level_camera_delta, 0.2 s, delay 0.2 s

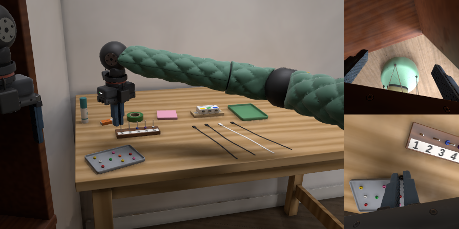R -166 433 1033, 0 100 0, 72 0 70, 8. L -294 290 570, 0 100 0, 67 0 75, 110. Camera 1311, 0 37 93, 100 -1 0

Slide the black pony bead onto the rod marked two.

R521506568501500500499 L501500500500500500500
